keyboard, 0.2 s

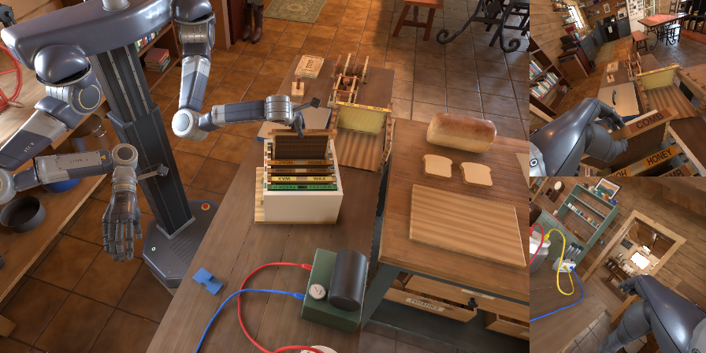R -348 773 439, 8 82 -57, 12 -57 -81, 96, tips 15 -12 123, 21 106 124, 4 106 125, -13 107 122, -28 104 102. L 116 778 881, 34 94 2, 0 3 -100, 15, tips 15 -30 125, 24 -60 126, 6 -61 125, -10 -43 56, -22 -42 51. Base. Camera 1065, -1 76 65, 100 1 0

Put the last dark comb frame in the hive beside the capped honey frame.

L> f39 x15
